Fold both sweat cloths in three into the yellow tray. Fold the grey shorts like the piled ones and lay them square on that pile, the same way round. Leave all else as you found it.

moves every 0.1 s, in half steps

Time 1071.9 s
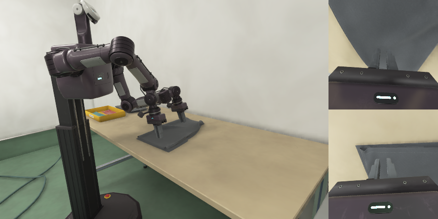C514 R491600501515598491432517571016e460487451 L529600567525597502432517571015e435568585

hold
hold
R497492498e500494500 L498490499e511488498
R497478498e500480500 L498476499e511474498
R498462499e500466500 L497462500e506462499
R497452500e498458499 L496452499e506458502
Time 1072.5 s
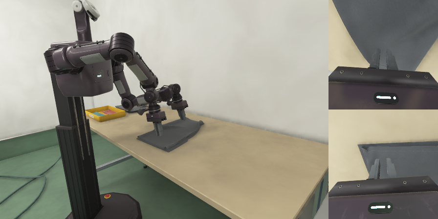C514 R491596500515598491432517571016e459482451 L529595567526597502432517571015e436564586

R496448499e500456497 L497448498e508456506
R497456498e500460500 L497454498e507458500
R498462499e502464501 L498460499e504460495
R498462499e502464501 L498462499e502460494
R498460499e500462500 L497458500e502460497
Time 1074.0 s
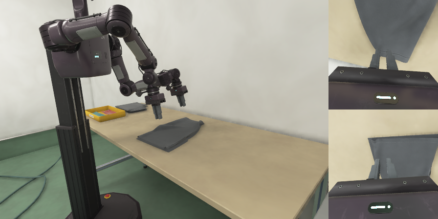C514 R491573501515598491432517571016e460460451 L529573567526597502432517571015e436540585

L496496499 B500499502
B502495509
B504490518
B505486527
B507481535
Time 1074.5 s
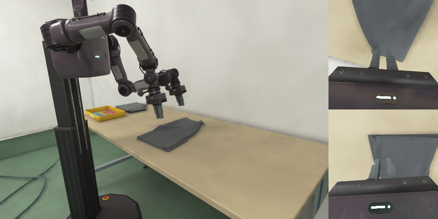C514 R493573502516598492427517567016e464459451 L527573571525597503427517567015e433540584

B509477542
B510473550
B512470557
B514466563
R498498499 B515464568
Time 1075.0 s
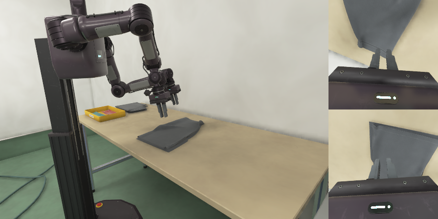C514 R498573507517598495416517552016e480459452 L518572582524597508416517552015e424540576

B516462572
B517460576
B517459579
B518458580
B518457580
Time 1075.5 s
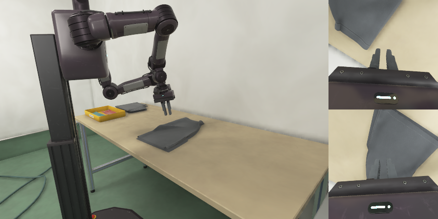C514 R504573519517598501404517523016e503459459 L500572595521597515404517523015e413540562

B518458580
B518459579
B517460576
B516461573
B515464569
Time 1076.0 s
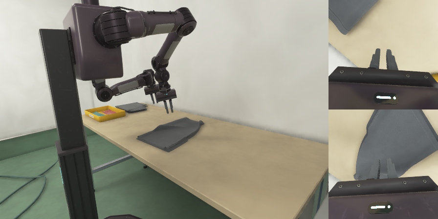C514 R507573530516598506402517494016e523459473 L480573602515597521402517494015e407540544

B514466564
B512469558
B511473551
B509477544
B507481536
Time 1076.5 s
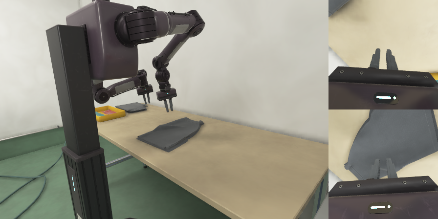C514 R506573538515599509405517474016e534459486 L466573604511597523405517474015e406540531

B505485528
B504490519
B502494511
hold
hold
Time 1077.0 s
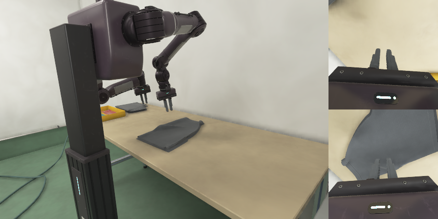C514 R506573540514598510406517469016e537459491 L462573603510597524406517469015e406540527

hold
R502500497500498500500 L508502493503512500503
R506504495500498500504 L515504489506522499507
R508506493499498502500 L519504487506526499500
R506506492499496502506 L519506487506528499510
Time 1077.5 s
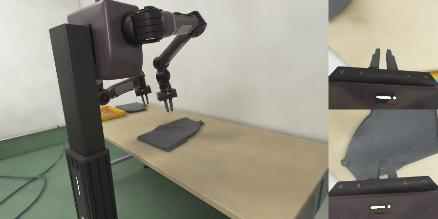C514 R507574539514599509407516468016e537460490 L465573602514596525403518483015e408542523

R506504492499496502500 L518508486506530499500
R506506492499496502509 L518506489508530499504
R506506492499494502500 L519506487508530499500
R508506493499494502503 L521508485507530500504
R509508492499496502500 L521506485509532502500
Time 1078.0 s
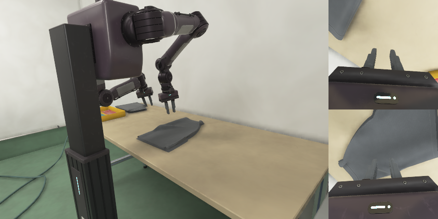C514 R509576538512599509408514463029e539460489 L471576599522594526403519516033e415543512

R509508492499496502504e510514493 L519506484509532502504
R509508492499494502500 L519508484509532502500
R509508492499494502504 L519508484510534503504
R509510492499494502500 L519508484509534504500
R510510490499494502504e513514489 L517508483509534504504
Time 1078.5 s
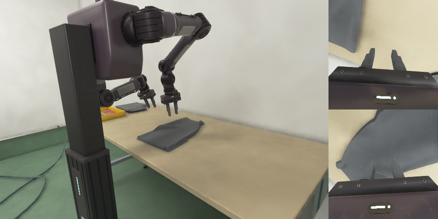C514 R511579536510599508410512458041e541463487 L476579595528593526413513547045e418542505

R510508490499494502500e513516489 L517508483509534504500e501500486
R512508491499494502504 L519508481509534504505e492502491
R509510492499492502500 L517510480508534506500
R509510492499492502504e508514493 L516510482508536506504
R509510492499494502500e511522488 L516508482510536507500e506500499
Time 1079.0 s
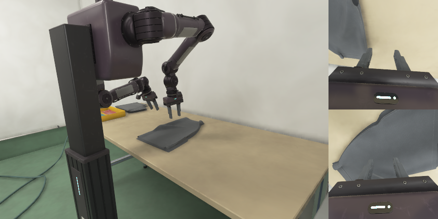C514 R514582534508599507413510452049e544465484 L481582590531592524433504574054e416543501

R512510491499494502504e511520488 L515508479508536509504e495498504
R513510489499494502500e509514492 L515508476507536510500
R512510491497494500504 L512510477507534510505
R509510492497494500500 L511510478506534509500
R509510492499492502505e508516489 L511510478505536511504e504498505
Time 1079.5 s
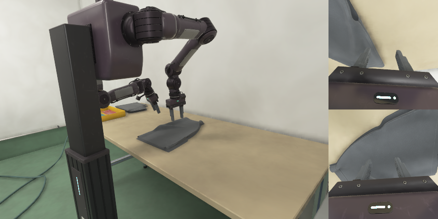C514 R517585532506600505416508446061e547469482 L485585585529594520462493592067e413543502

R510510490499492502500e513520485 L512508477505536511500e498500513
R513510489499494502504e509518487 L512508477505536511504e493502517
R509510492499494502500 L508510476503534512500e495502516
R509510492498494503504 L508508476503534512504
R509510492498494503500 L508508476503534512500
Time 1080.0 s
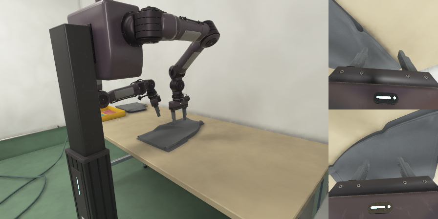C514 R521588530503600503419505441070e549472478 L488588578524596514496486599075e412543505

R509508492499494502503e505514494 L508508476501534513504
R509508492499494502500e505514494 L506508475501534513500
R510508493499494502504e502510497 L506508475501534513504
R509508492499494502500e503512492 L505508476499534512500
R507508490499494502503e504516491 L505508476499532512503
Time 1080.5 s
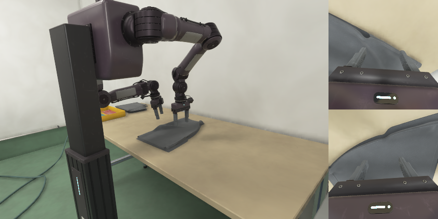C514 R523591528501600502423502436080e551475476 L490590572516598508530487595086e412543509

R509508492 L503508475499532512500
R508508493498496499500 L502508477499532512500
R506506495497494500500 L504506478497530510500
R505506494499496502505 L504508478497530510500
R505506494499496502500 L504506478497528510500
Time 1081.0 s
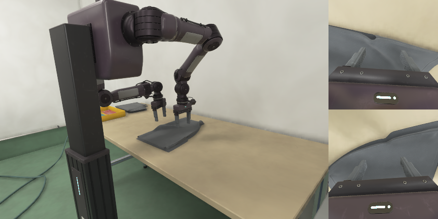C514 R525593527501600501426501433085e551476475 L491593566507600503557494582086e414542511

R505504494 L501506478497528510500
R505504494500496500500 L501506478496528509500
R504504495e503512492 L501506481497524508500
R502502497500498500500e502512494 L501502488498514506500
Re499504502
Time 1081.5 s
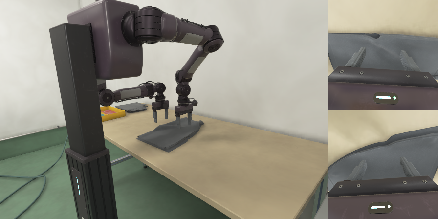C514 R527594526500600500427500431085e552478473 L492594562499600500573500569086e417542513

hold
hold
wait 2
L498500499
R496498499 L496500499
hold
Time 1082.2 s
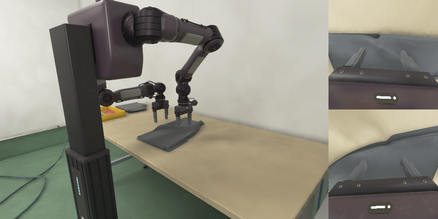C514 R526594526500600500427500431085e552478474 L492594562499600500572500569086e417542513

hold
R498500499
hold
R498504499 L498504499
R498510499 L498512499
R498516499 L498516499
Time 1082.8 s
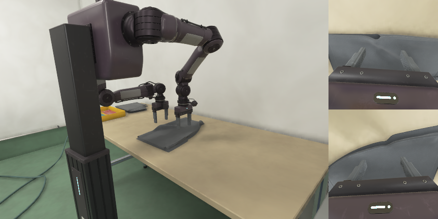C514 R526595526500600500427500431085e551479474 L492595562499600500572500569086e417542513

R498518499 L498518499
R498520499 L498518499
R498520499 L498518499
R498518499e494522501 L498520499
R501518498e496528495 L498518499
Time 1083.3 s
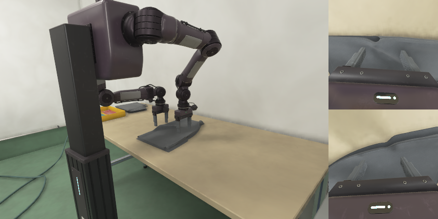C514 R526601526500600500428500431085e550483475 L492601562499600500572500569086e416542514

R500518497e495526496 L498518499
R498518499 L498518499
R498520499 L498520499
R498524499 L498522499
R498522499 L498522499
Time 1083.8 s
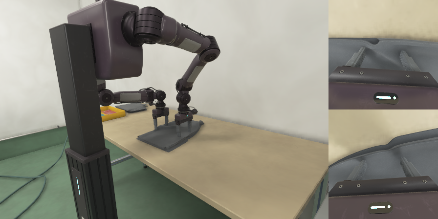C514 R526607526500600500427500431085e549489474 L492607562499600500572500569086e415542516

R500518497 L498520499
R498514499 L498514499
R498512499 L498510499
R498508499 L498508499
hold
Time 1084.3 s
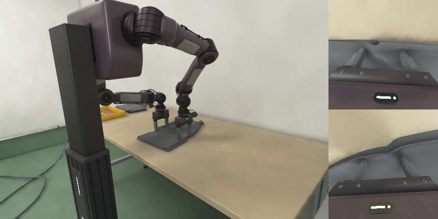C514 R526611526500600500428501431085e547491475 L492611562500600500572500569086e415542517

hold
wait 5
R500504497500500500494 L498506499500500500492
hold
hold
hold
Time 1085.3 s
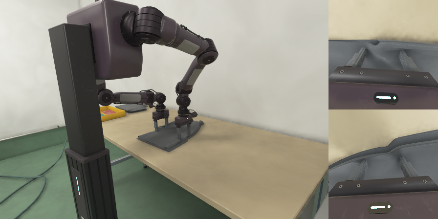C514 R526611526500600500428501431079e547491475 L492611562500600501572500569079e415542517

L497506498
hold
R500504497500502500493 L495506496500500500494
hold
hold
